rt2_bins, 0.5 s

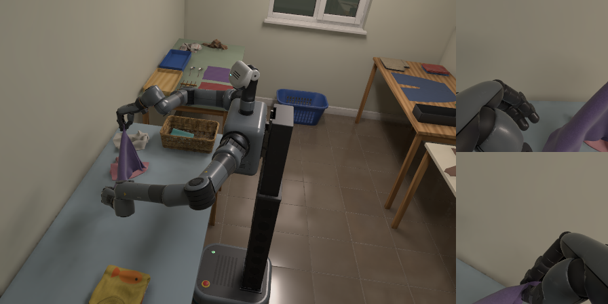R 584 71 1197, 17 8 -98, 99 -1 17, 0, tips 17 41 123, 24 52 125, 6 43 122, -13 47 121. L 541 280 1002, -1 -82 -57, -100 1 0, 41, tips 17 -18 124, 26 -75 125, 6 -76 125, -15 -76 121. Base. Camera -18 1423 2098, 7 -82 -57, -98 -15 9

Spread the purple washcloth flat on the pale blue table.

0 128 128 128 128 128 128 254 128 128 128 128 128 128 128 128 128 128 128 128 128 128 128 128 128 128 146 128 128 128 128 128 128 128 128 128 128 128 128 128 128 128
